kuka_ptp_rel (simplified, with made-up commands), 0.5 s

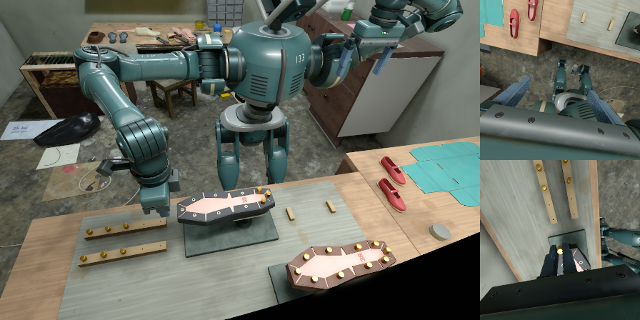R joints 119 61 -114 90 -77 91 -63, 479 -375 1073, 1 0 -100, -100 1 -1, 10. L joints 152 51 -99 120 -36 104 -107, 245 187 1261, 0 0 -100, 0 -100 0, 110. Torso joints 421. Base. Camera 775 -298 1541, -65 20 -73, 22 97 7

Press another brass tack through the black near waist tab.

R: PTP_REL {A1 1.29, A2 -10.05, A3 1.16, A4 10.89, A5 4.58, A6 -3.87, A7 19.53}
R: GRIP(0.5)
L: PTP_REL {A1 0.05, A2 -0.02, A3 0.03, A4 -0.09, A5 0.06, A6 0.08, A7 -0.01}
